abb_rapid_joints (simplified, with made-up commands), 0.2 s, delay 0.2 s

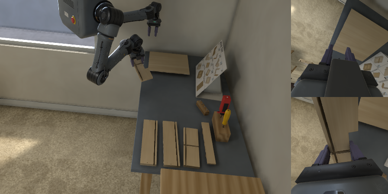R joints -23 4 -20 135 19 -94 107, 321 -139 162, 26 18 -95, 93 -30 20, 61. L joints 45 -11 -24 61 40 -115 50, 596 51 235, -10 -7 -99, 89 -45 -6, 42. Torso joints 541. Base. Camera -749 -1489 1192, 52 60 -61, 79 -61 8
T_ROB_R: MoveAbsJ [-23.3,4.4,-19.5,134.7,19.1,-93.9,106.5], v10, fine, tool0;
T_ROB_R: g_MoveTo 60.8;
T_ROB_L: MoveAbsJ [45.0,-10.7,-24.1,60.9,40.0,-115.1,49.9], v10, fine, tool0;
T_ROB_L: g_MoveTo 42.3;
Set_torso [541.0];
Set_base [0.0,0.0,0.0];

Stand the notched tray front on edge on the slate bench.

T_ROB_R: MoveAbsJ [-22.8,7.4,-30.3,134.8,16.4,-82.2,109.4], v300, fine, tool0;
T_ROB_R: g_MoveTo 50.8;
T_ROB_L: MoveAbsJ [52.5,-11.6,-20.0,45.5,52.4,-113.6,72.7], v400, fine, tool0;
